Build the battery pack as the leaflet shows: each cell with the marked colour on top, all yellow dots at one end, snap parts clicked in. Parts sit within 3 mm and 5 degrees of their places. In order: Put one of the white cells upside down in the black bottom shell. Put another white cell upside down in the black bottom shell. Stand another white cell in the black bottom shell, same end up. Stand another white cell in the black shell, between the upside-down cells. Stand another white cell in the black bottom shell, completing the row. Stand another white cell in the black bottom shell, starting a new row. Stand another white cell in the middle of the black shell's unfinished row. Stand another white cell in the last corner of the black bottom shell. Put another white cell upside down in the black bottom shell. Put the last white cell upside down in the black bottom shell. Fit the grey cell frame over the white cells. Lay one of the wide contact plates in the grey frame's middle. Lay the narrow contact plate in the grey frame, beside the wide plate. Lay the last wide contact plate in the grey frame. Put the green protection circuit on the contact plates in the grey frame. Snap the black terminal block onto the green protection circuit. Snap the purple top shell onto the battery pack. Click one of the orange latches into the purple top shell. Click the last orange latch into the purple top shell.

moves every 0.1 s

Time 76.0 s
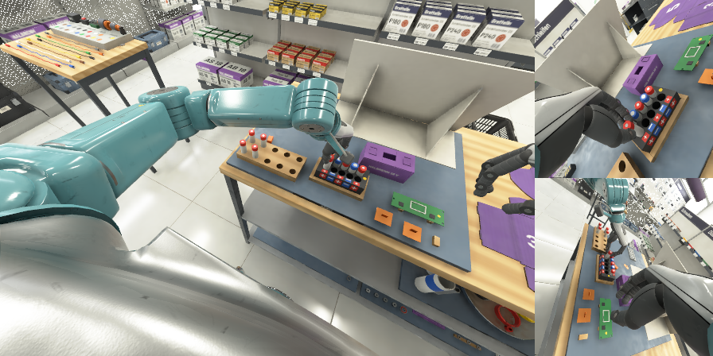C555 R593562287500600500455500589023t515528624i524566626m507565625e624552209 L541590333501600503425503434010t515466625i524440625m507442626e451555331

hold
hold
hold
Lt500493498i499504499m500503498
Lt501500500i500501500m500501500
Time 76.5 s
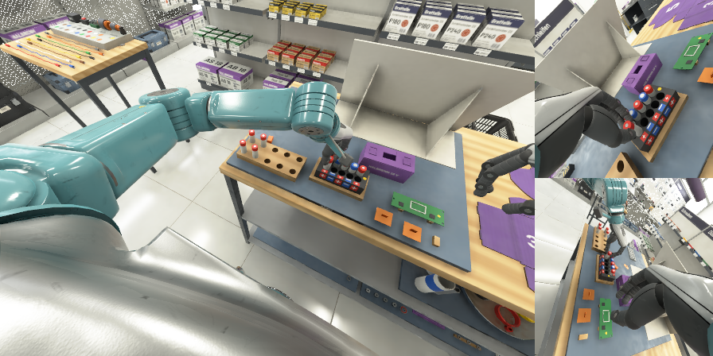C555 R593562287500600500455500589023t515528624i524566626m507565625e624552209 L541591332501600503425503434011t515467625i524440626m507442626e451555331

Lt500501500i500499500m500499500
L499499500t500501500i500498500m500498500
L492494502500499500500t499501500i500497500m500497500
L483490505499498500500t500502500i500497500m500497500
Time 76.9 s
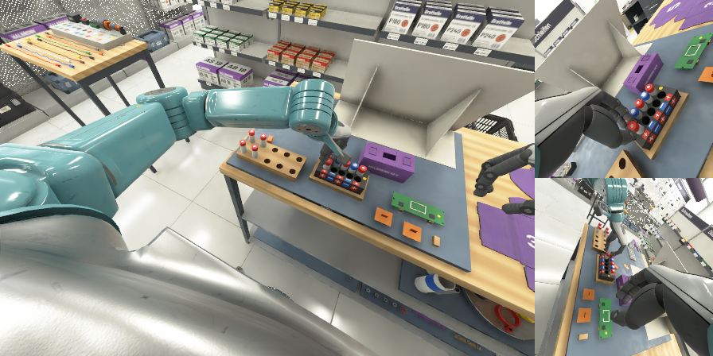C555 R593562287500600500455500589023t515528624i524566626m507565625e624552209 L539589333501600503426503433015t516469625i524437626m507439626e450555331

L468492510499497500500t500507500i500493500m500491500
L456498514499496500500i500495500
L448502516499495501500t500504500m500495500e448493497
L446503516499494501500
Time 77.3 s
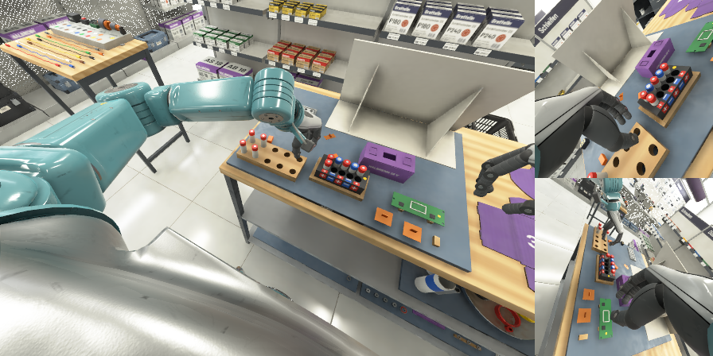C555 R593562287500600500455500589023t515528624i524566626m507565625e624552209 L520588339501600501430502429028t516475625i524432626m507432626e434553331

L446503516500494501500
L446504516499495500500i499500500
L447504517499495500500
L450507515499495501500
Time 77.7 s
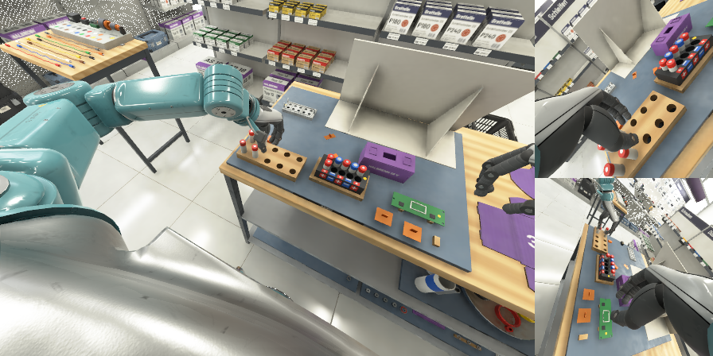C555 R593562287500600500455500589023t515528624i524566626m507565625e624552209 L498590346501600501436501423028t516475625i524432626m507432626e411549325

L464512511500496501500
L480517506
L492513503
hold
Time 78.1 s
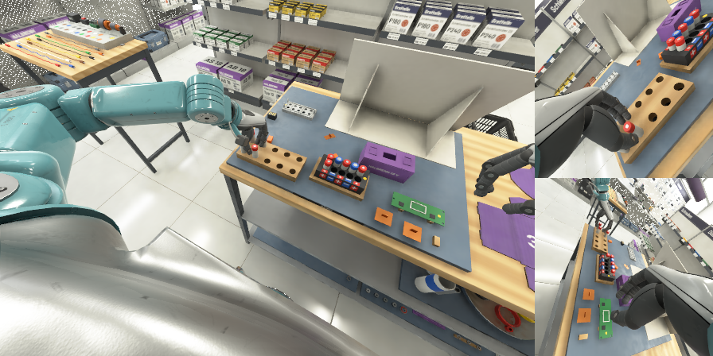C555 R593562287500600500455500589023t515528624i524566626m507565625e624552209 L490595348500600501438500422028t516475625i523432626m507432626e402548319

hold
hold
hold
Lt500493500i500506500m500506500
hold
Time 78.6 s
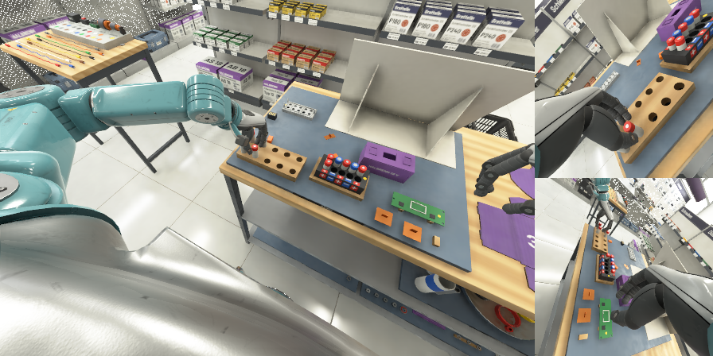C555 R593562287500600500455500589023t515528624i524566626m507565625e624552209 L490595348500600501438500422022t516472625i524435626m507435626e402548319

Lt499493500i500506500m500506500
Lt499494499i500506499m500506499
Lt500494500i500506500m500506500
Lt500499500i500501500m500506500
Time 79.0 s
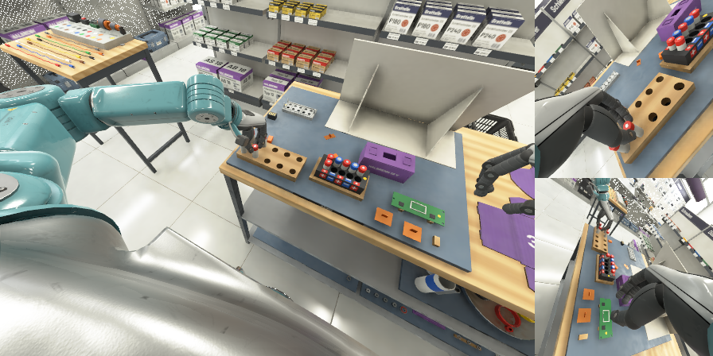C555 R593562287500600500455500589023t515528624i524566626m507565625e624552209 L490595348500600501438500422012t515468625i524440626m507441626e402548319

Lt501496498i500502499m499501499
Lt501490497i499504498m499502498
Lt501488496
Li499505498m500503498
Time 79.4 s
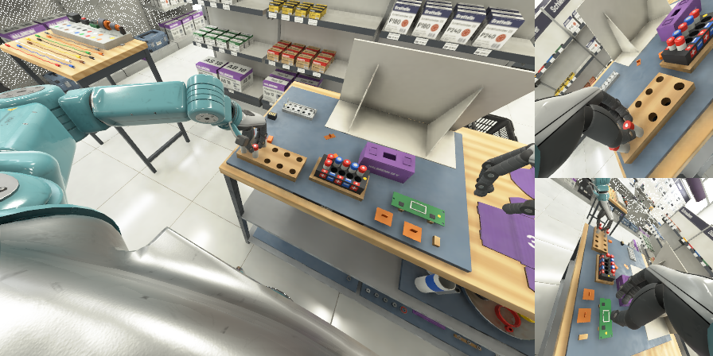C555 R593562287500600500455500589023t515528624i524566626m507565625e624552209 L490595348500600501438500422011t515466624i524439626m506441625e402548319

L500494500i499506498m500504498
L500483500
L505471498
L513463495t501490497i499507498e514490512
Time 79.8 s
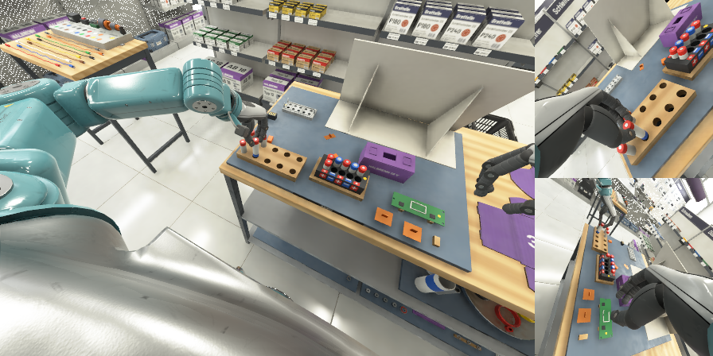C555 R593562287500600500455500589023t515528624i524566626m507565625e624552210 L492587347500600501438501422011t515466624i524439625m506441625e403546320

L526464491m500505498e527493519
L539473488t501489497e542498524
L547480485t502488496i498508498m500506498
L549482484t502487496
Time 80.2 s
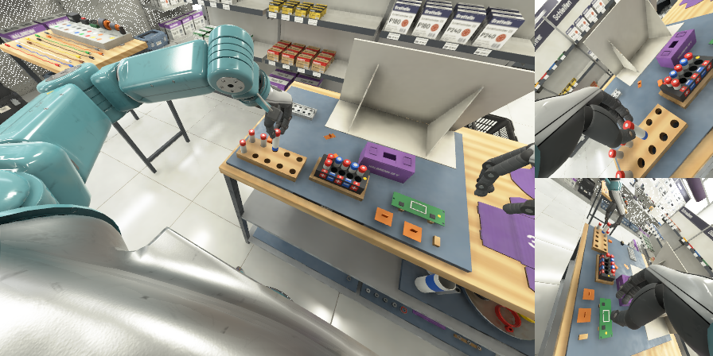C555 R593561287500600500455500589023t515528624i524566626m507565625e624552209 L508575342500600501438500422010t515466624i524440626m507441625e418544329

L549485483
L550489483
L550495483
L551501483e554499502
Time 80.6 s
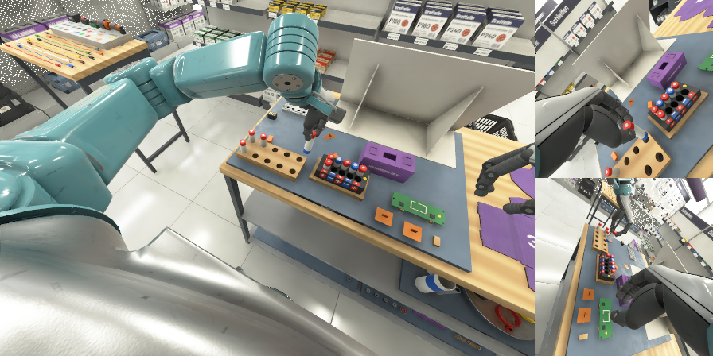C555 R593561287500600500455500589023t515528624i524566626m507565625e624552210 L528572335499600500438500422010t515466624i524440626m507442625e442544334

L550505483e552499498
L549506483501500499500e550500494
L543507485e542502492
L532508489e531503492
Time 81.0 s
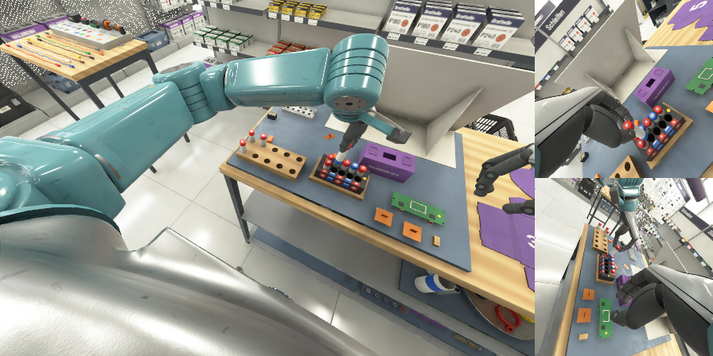C555 R593562287500600500455500589023t515528624i524566626m507565625e624552210 L547575328500600501438501422010t515466624i524440626m507442625e463544332

L519507493e517503495
hold
L502501500
hold
L500500500
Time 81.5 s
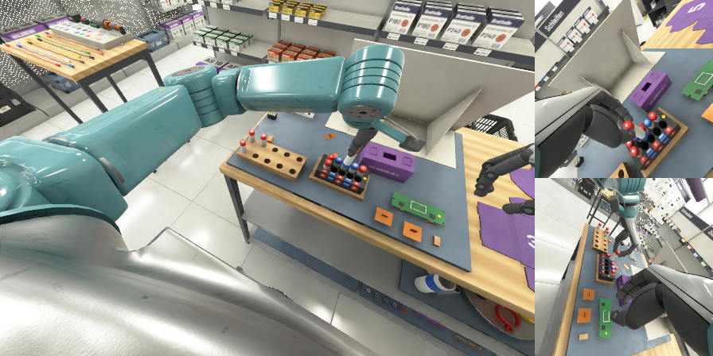C555 R593562287500600500455500589023t515528624i524566626m507565625e624552210 L551576327500600501438501422010t515466624i524440626m507442625e468545331

hold
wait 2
L500502500
L501504500
L501509500
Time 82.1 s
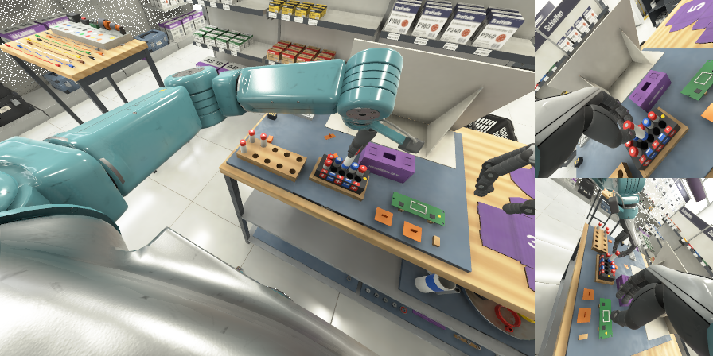C555 R593562287500600500455500589023t515528624i524566626m507565625e624552209 L551577327500600501438501422010t515466624i524440626m507442625e468546331

L500513499
L500515500
L500513500
L500509500
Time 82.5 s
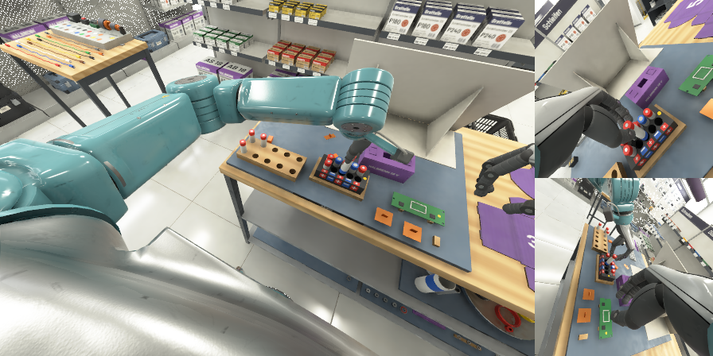C555 R593562287500600500455500589023t515528624i524566626m507565625e624552209 L551583327500600501438501422010t515466624i524440626m507442625e467549330

L500505500
L500502500
L500502500
L500503500
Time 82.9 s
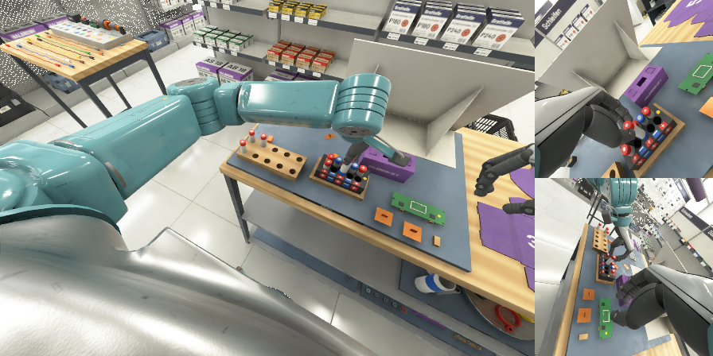C555 R593562287500600500455500589023t515528624i524566626m507565625e624552209 L551584327500600501438501422010t515466624i524440626m507442625e467550330

L500504500
hold
hold
hold
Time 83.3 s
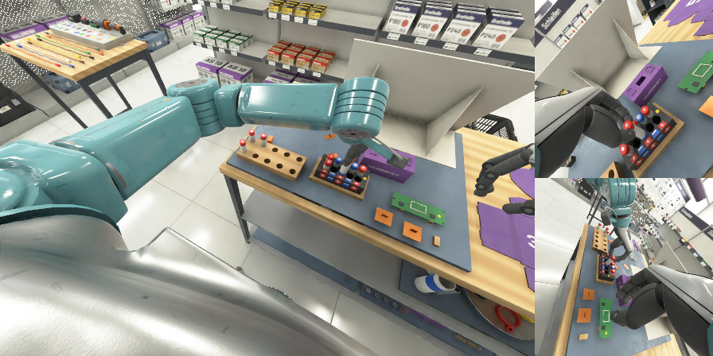C555 R593562287500600500455500589023t515528624i524566626m507565625e624552209 L551585327500600501438501422010t515466624i524440626m507442625e467550330

L498505500501500497500
L496511499501500495500
L496514499501500496500
L499511499500500498500
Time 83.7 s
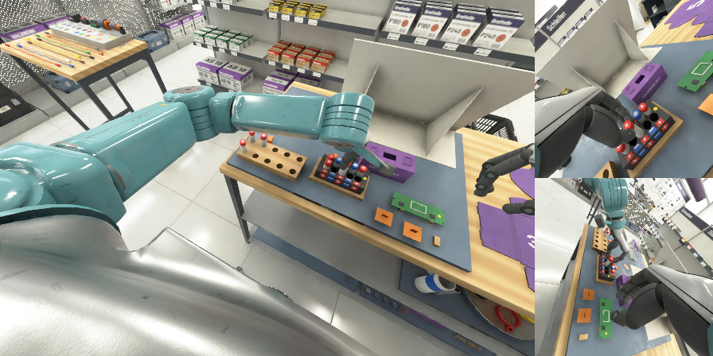C555 R593562287500600500455500589023t515528624i524566626m507565625e624552209 L550589327505600503438505422010t515466624i524440626m507442625e464553330

L500507499
hold
hold
L500500500i498509497
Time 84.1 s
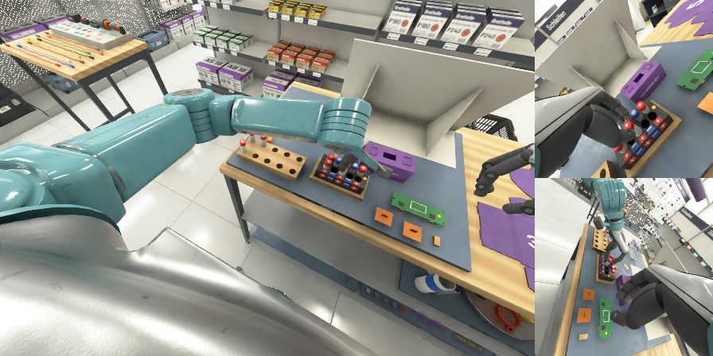C555 R593562287500600500455500589023t515528624i524566626m507565625e624552209 L550590327505600502438505422010t515466624i524440626m507442625e463555330

hold
Lt501494499i499504499m500503499
Lt500499500i501500500m500500501
Lt500501500i500499500m500499500
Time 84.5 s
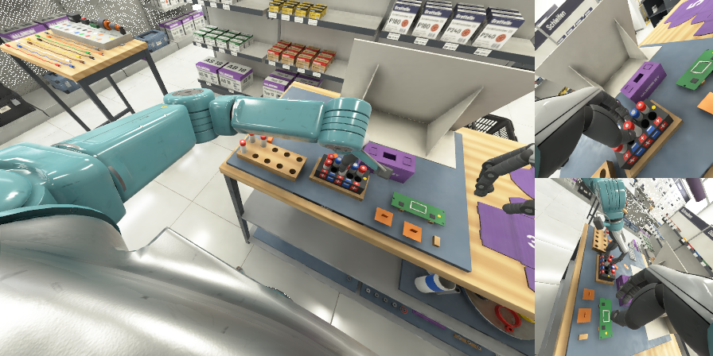C555 R593562287500600500455500589023t515528624i524566626m507565625e624552209 L550590327505600502438505422012t515467625i524439626m507441626e463555330

Lt500501500i500498500m500498500
L497496502500501500500t500502499i499498499m500498499
L492490505500503500500t500502500i500497500m500497500
L483487511500508500500t500508500i500492500m500491500e476489508
